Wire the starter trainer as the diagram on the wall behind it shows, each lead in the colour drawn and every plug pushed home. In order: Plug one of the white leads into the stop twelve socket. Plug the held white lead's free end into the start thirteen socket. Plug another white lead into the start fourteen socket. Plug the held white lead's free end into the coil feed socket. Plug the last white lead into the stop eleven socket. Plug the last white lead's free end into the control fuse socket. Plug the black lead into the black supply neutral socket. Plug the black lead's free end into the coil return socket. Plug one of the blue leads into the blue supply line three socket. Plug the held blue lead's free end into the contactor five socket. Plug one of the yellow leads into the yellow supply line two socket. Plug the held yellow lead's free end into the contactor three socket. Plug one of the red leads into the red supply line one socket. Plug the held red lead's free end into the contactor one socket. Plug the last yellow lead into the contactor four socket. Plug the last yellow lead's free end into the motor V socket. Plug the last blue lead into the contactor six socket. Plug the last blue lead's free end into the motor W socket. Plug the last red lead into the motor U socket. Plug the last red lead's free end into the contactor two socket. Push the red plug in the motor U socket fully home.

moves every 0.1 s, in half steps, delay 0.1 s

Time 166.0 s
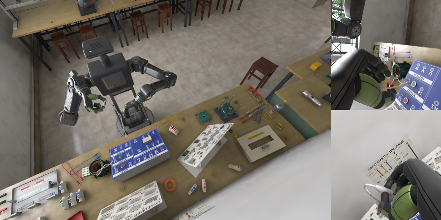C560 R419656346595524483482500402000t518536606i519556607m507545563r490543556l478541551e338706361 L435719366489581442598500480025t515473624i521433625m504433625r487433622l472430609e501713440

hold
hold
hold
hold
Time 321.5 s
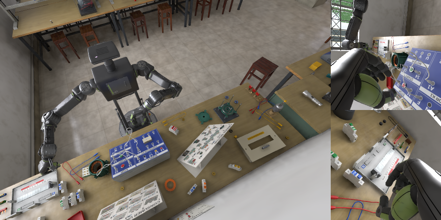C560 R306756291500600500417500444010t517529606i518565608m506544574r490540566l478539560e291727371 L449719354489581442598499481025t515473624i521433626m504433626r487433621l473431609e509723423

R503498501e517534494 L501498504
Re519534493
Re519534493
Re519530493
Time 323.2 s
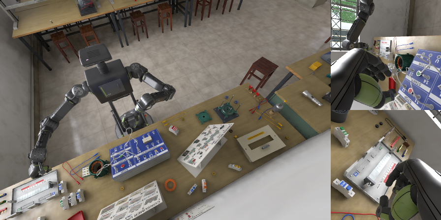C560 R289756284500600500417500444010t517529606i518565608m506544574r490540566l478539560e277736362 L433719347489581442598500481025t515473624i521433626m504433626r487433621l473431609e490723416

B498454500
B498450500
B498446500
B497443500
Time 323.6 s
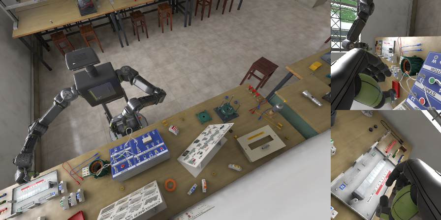C560 R271756276500600500417500444010t517529606i518565608m506544574r490540566l478539560e257736354 L414719339489581442598500481025t515473624i521433626m504433626r487433621l473431609e471723408

B497441500
B497439500
B497437500
B497436500
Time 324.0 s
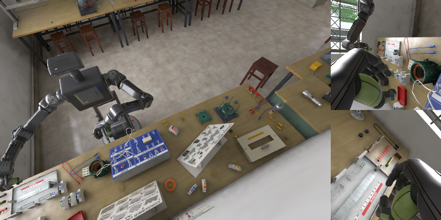C560 R246756267500600500417500444010t517529606i518565608m506544574r490540566l478539560e233736344 L389719330489581442598499481025t515473624i521433626m504433626r487433621l473431609e446723398

B497436500
B497436500
L501498504501500502500 B497436500
B497436500
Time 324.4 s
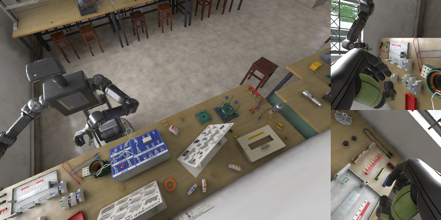C560 R221756256500600500417500444010t517529606i518565608m506544574r490540566l478539560e207736333 L364719319489581442598500481025t515473624i521433626m504433626r487433621l473431609e421724387

B497438500
B498440500
B498442500
B498444500
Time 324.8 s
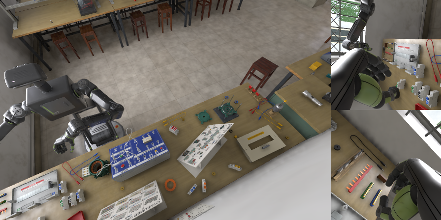C560 R196756246500600500417500444010t517529606i518565608m506544574r490540566l478539560e183736323 L339719309489581442598500481025t515473624i521433626m504433626r487433621l473431609e397724377

B497447500
B497450500
B498454500
B498458500
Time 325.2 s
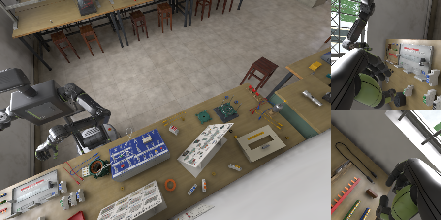C560 R175756238500600500417500444010t517529606i518565608m506544574r490540566l478539560e163736315 L318719301489581442598500481025t515473624i521433626m504433626r487433621l473431609e377724369

B498463500
B499467500
L504498505 B499472500
B499477500
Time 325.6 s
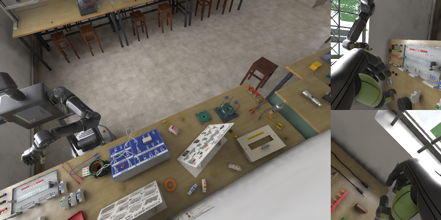C560 R161756232500600500417500444010t517529606i518565608m506544574r490540566l478539560e150736310 L304719295489581442598500481025t515473624i521433626m504433626r487433621l473431609e363724364

B499482500
B499487500
B500493500
hold
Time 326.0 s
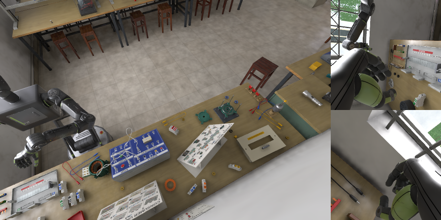C560 R154756229500600500417500444010t517529606i518565608m506544574r490540566l478539560e144736307 L297719292489581442598500481025t515473624i521433626m504433626r487433621l473431609e358724362

hold
hold
hold
hold
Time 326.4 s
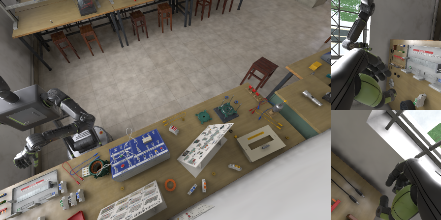C560 R155756229500600500417500444010t517529606i518565608m506544574r490540566l478539560e144736307 L298719292488581442598500481025t515473624i521433626m504433626r487433621l473431609e358724362

hold
hold
hold
R482538503500502500500
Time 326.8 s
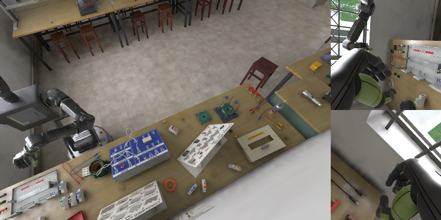C560 R154756229500600500417500444010t517529606i518565608m506544574r490540566l478539560e144736307 L297719292489581442598500481025t515473624i521433626m504433626r487433621l473431609e358724361

R462582502500506500500
R456604502500508500500
R460604500498508501500
R468604501498508501500
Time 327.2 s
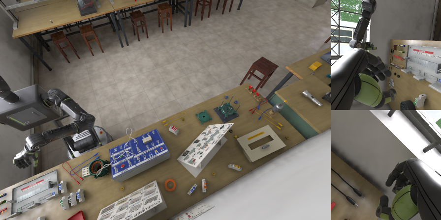C560 R147773229500600501415500448010t517529606i518565608m506544574r490540566l478539560e141741313 L297719292489581442598500481025t515473624i521433626m504433626r487433621l473431609e358724361

R477604502499508498500
R484606502500508500500
R488600502498506501500
R494562502498504501500e511520502
